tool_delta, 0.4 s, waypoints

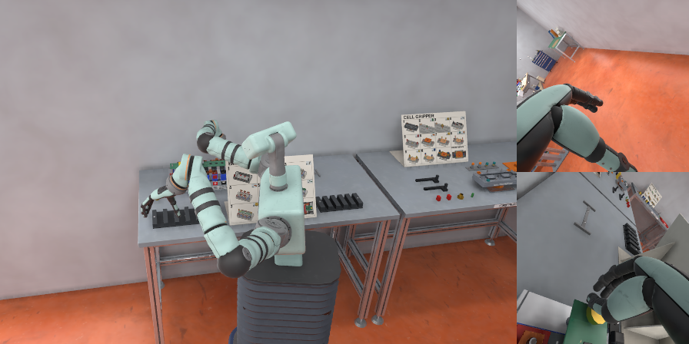R -99 1153 2003, 1 100 0, 98 -1 -18, 9, tips 21 37 100, 20 59 105, 5 59 105. L -263 830 1094, -1 100 -1, 100 1 -4, 81, tips 13 10 103, 18 -89 104, 3 -90 105. Base. Camera 1287, 2 52 85, 100 -4 0

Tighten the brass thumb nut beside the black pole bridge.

R497495501500500499537t484463503i500501500m500501500 L499498501500500500500 B500500500
